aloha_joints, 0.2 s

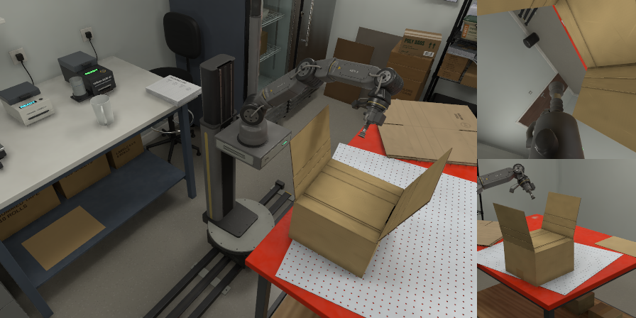R joints -21 42 -59 49 -5 86 -3, 610 -175 482, 0 -69 -72, 35 68 -65, 40. Torso joints 547. Base. Camera 835 -1140 1149, -46 61 -65, 79 61 1
[-0.373, 0.734, -1.027, 0.859, -0.081, 1.502, -0.053, 1.00, 0.547, 0.000, 0.000, 0.000]

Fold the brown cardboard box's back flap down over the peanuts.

done
